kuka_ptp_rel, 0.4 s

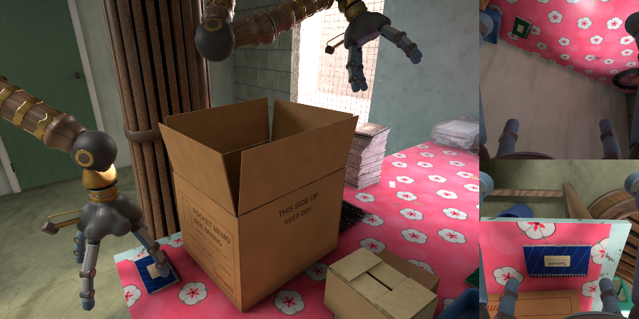R joints 66 64 -136 97 50 -55 -80, 477 -341 65, 0 -1 -100, -72 69 -1, 195, tips 0 -110 179, 109 0 179, 0 109 179, -109 0 179. L joints -49 50 101 137 -22 -97 -90, 557 444 435, 53 15 -83, -83 28 -48, 195, tips 0 110 179, 110 0 179, 0 -110 179, -110 0 179. Torso joints 618. Camera 1082 -361 545, -80 46 -39, 52 86 -4

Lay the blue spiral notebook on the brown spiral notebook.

R: PTP_REL {A1 0.12, A2 0.11, A3 -0.08, A4 0.25, A5 -0.07, A6 -0.04, A7 0.11}
L: PTP_REL {A1 0.27, A2 -0.08, A3 -0.10, A4 0.11, A5 0.07, A6 -0.29, A7 -0.15}
